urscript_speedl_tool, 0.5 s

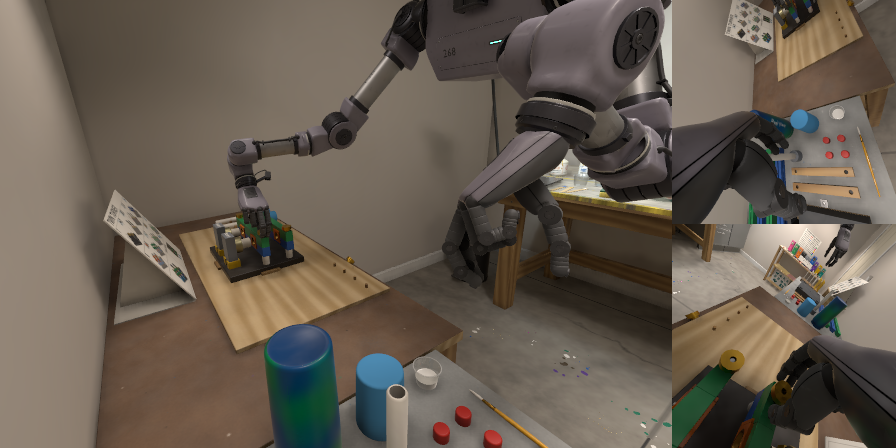R -242 325 925, -2 100 0, 50 1 -87, 32, tips 15 23 124, 23 70 125, 5 70 125, -11 40 66, -27 38 59. L 183 168 314, 17 93 -34, 87 -30 -40, 65, tips 15 -7 125, 24 -86 125, 5 -87 125, -11 -40 66, -27 -37 60. Base. Camera 466, -2 32 95, 100 5 0

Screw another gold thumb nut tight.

speedl(in_tool([0.001, 0.000, -0.002, 0.00, -0.01, -0.56]), a=5) # right
rq_move(198) # right
set_thumb([0.001, 0.015, -0.003]) # right
set_index([0.000, -0.013, -0.002]) # right
set_middle([0.000, -0.014, -0.002]) # right
set_ring([0.000, 0.000, 0.000]) # right
set_little([0.000, 0.000, 0.000]) # right
speedl(in_tool([0.000, 0.000, 0.000, 0.00, 0.00, 0.00]), a=5) # left
rq_move(83) # left
set_thumb([0.000, 0.000, 0.000]) # left
set_index([0.000, 0.000, 0.000]) # left
set_middle([0.000, 0.000, 0.000]) # left
set_ring([0.000, 0.000, 0.000]) # left
set_little([0.000, 0.000, 0.000]) # left
set_base([0.000, 0.000, 0.000])
